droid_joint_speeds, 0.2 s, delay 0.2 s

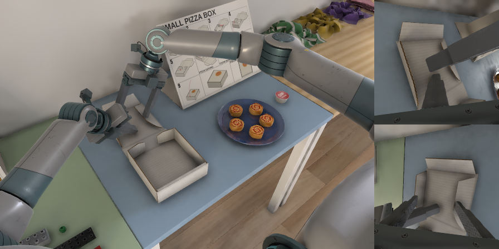R joints 87 6 -86 58 104 -70 48, 730 116 796, -2 46 -89, 2 -89 -46, 100. L joints 71 46 -75 98 88 -53 42, 696 134 759, 29 -59 -75, -18 -81 56, 0. Torso joints 524. Base. Camera 71 332 1421, 59 -39 -71, -54 -84 1

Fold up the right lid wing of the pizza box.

[0.14, 0.18, -0.10, 0.14, 0.17, -0.01, -0.03, 0.22, 0.07, 0.02, 0.03, 0.05, 0.03, -0.07, 0.06, 1.00, -0.012, 0.000, 0.000, 0.00]
